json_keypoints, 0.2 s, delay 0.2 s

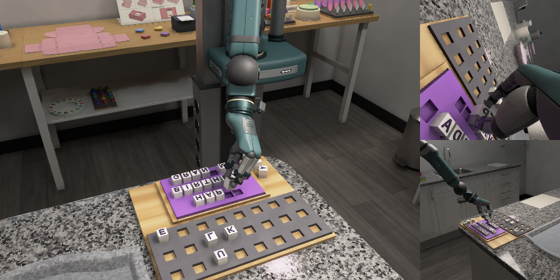R 573 -246 66, 6 -44 -90, 100 8 3, 7, tips 15 30 124, 16 61 126, 7 44 68. Base. Camera 1143 -484 561, -80 26 -54, 31 95 0
{"arm": {"points": [564.8, -194.2, 173.8, 558.9, -247.5, 65.6, 586.2, -245.4, 66.5], "thumb": [14.9, 30.3, 124.5], "index": [15.8, 61.1, 125.7], "middle": [6.5, 44.2, 68.4]}, "base": [0.0, 0.0, 0.000]}

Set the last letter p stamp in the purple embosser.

{"arm": {"points": [565.4, -195.4, 156.1, 562.2, -247.3, 47.5, 582.2, -245.9, 48.1], "thumb": [15.2, 34.9, 123.5], "index": [16.4, 56.3, 124.3], "middle": [6.5, 44.2, 69.0]}}
